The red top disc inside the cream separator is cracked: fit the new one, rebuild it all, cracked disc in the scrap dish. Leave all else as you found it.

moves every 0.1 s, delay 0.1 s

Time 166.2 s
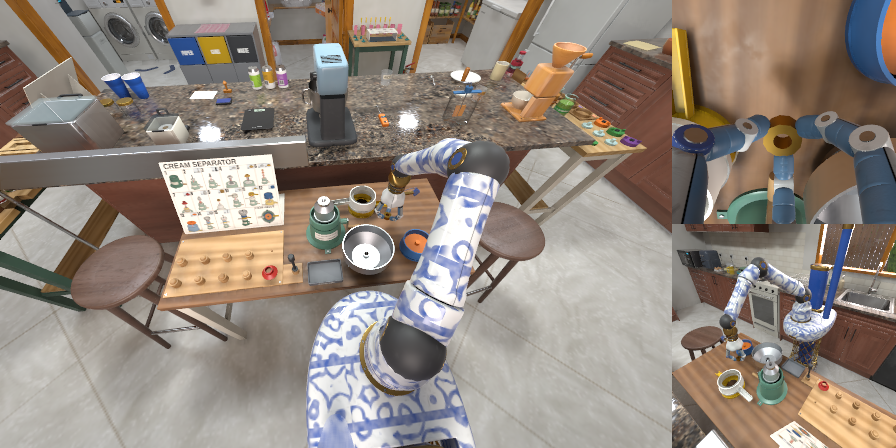C554 R556685395500600499467499406025t500478646i518509644m482510645e565573334 E494554

R501524500501502500500m514489492
R499512499
R499503500
hold
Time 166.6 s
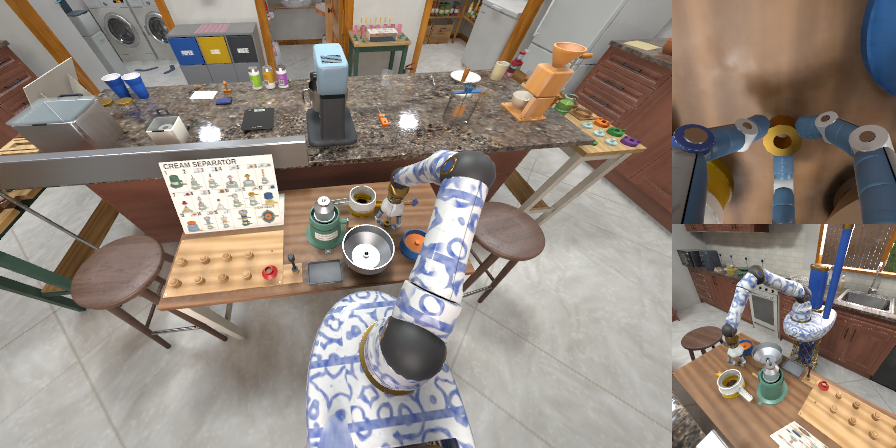C554 R557694395500600500464499407025t500478646i518509644m482510645e566577336 E494554

hold
R500503500
R499507500
R499508500
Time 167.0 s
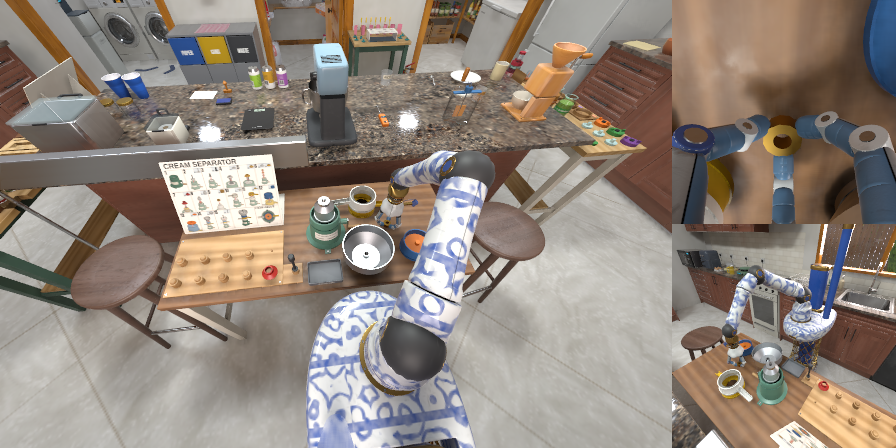C554 R557696395500600500464500407025t500478646i518509644m481510645e566578337 E494554

R500506499
R500505500
R500504500
hold
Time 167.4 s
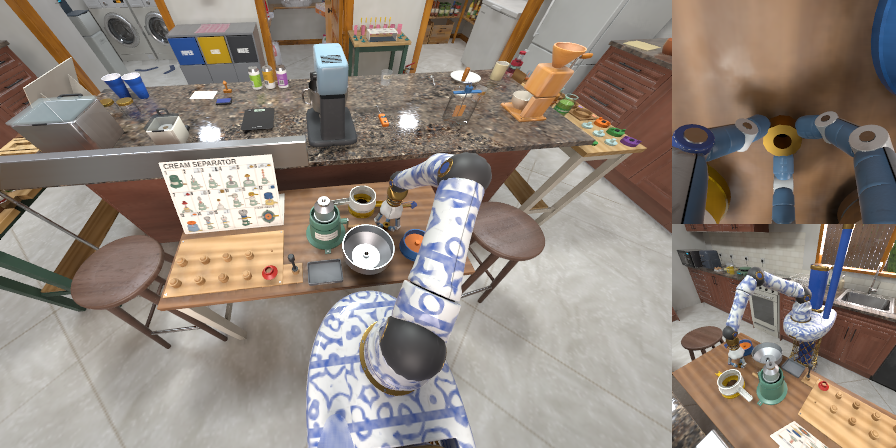C554 R557698395500600500464500407025t500478645i517509644m481510645e566579338 E494554

hold
Rt500510496i489493494m510491494
R500499500t500503499i496498499m504497499
Rt500499500i501500500m499500500
R500497500t500499500i501501500m499501500
